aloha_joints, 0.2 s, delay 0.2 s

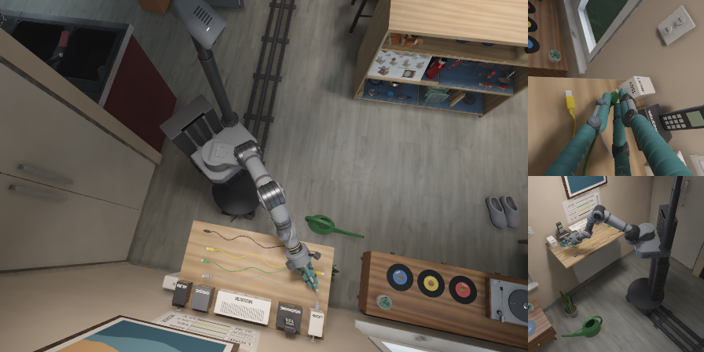R joints -39 54 50 106 7 -43 103, 788 -51 93, 85 -19 -50, 49 -11 87, 18. Torso joints 855. Base. Camera 567 -62 1368, -23 13 -96, 66 75 -6
[-0.688, 0.950, 0.878, 1.853, 0.126, -0.744, 1.796, 0.14, 0.855, 0.000, 0.000, 0.000]

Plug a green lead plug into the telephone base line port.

[-0.802, 0.933, 0.900, 1.742, 0.831, -0.714, 1.414, 0.00, 0.855, 0.000, 0.000, 0.000]
